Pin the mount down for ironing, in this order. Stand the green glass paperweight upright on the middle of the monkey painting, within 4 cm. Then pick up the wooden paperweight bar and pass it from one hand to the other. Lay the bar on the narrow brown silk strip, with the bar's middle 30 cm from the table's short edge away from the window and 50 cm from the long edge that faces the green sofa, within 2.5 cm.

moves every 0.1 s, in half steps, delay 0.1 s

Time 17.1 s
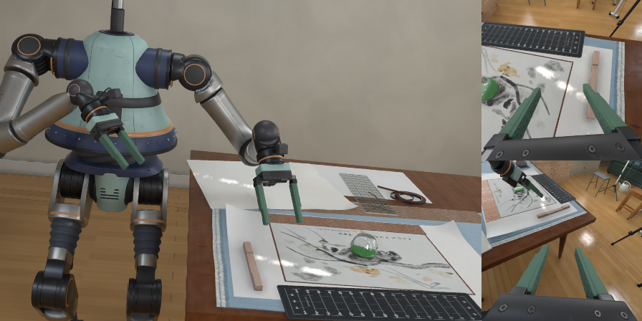C518 R453624594568559457447498415050e354630624 L544643579525575439408500462079e527631679

R517528499504506501500 L414502477501516501500e485508469
R506512500 L439500483501512501500
L466500490
L487500496
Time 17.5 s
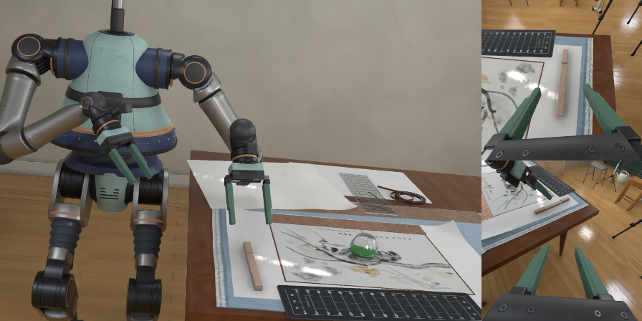C518 R457631594565562455443500418050e358632626 L526643574518576438404500472079e524633673

hold
hold
L501518496500502500500
L503538491
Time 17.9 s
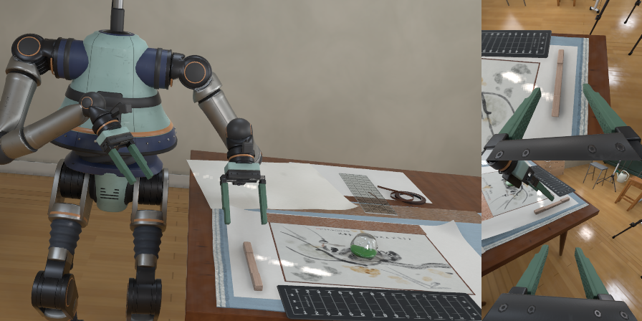C518 R457631594565562455443500418050e358632626 L524643573517577438404500473079e523633672

L504558490
L505566489
L504562487
L500550489
